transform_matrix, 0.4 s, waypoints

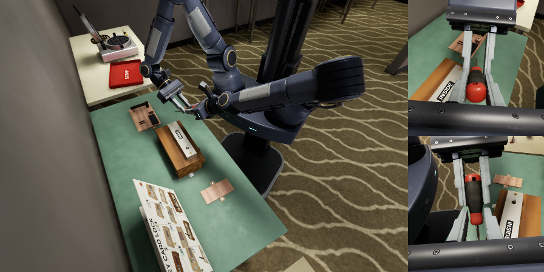R 330 -202 197, 1 84 -54, 100 -2 0, 25. L 330 -172 206, 0 -83 -56, -100 1 0, 26. Base. Camera 805 262 783, -51 -40 -76, -60 80 -1
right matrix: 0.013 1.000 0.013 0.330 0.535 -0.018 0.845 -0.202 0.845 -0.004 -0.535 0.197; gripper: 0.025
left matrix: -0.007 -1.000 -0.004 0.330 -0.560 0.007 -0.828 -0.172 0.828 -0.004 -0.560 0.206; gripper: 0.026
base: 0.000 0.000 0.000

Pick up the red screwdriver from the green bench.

right matrix: 0.011 1.000 0.012 0.330 0.535 -0.016 0.845 -0.206 0.845 -0.003 -0.535 0.199; gripper: 0.041
left matrix: -0.010 -1.000 -0.010 0.330 -0.570 0.014 -0.822 -0.172 0.822 -0.002 -0.570 0.207; gripper: 0.001
